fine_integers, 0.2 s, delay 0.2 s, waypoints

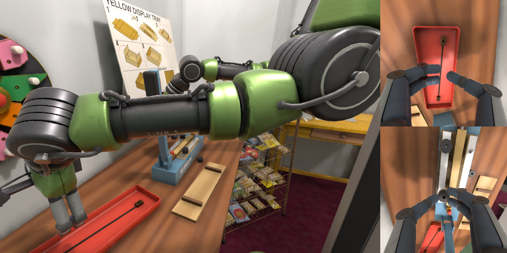R 541 -6 120, -6 -2 -100, -98 -19 6, 14, tips 0 -17 145, 12 14 146, -12 14 146. L 589 390 78, 6 -2 -100, 93 -35 7, 9, tips 0 14 129, 12 -13 131, -12 -13 131. Base. Camera 274 569 382, 31 -88 -35, -94 -34 2
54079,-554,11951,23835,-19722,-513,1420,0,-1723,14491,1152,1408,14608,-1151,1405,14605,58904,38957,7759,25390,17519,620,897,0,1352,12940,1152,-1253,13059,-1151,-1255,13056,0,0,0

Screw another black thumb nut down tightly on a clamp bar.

54661,1360,9751,24206,-19329,-405,21,0,-1089,14301,1151,933,14515,-1152,729,14421,58872,38891,7794,25470,17404,629,907,0,1410,12921,1151,-1204,13001,-1151,-1205,12998,19,45,4
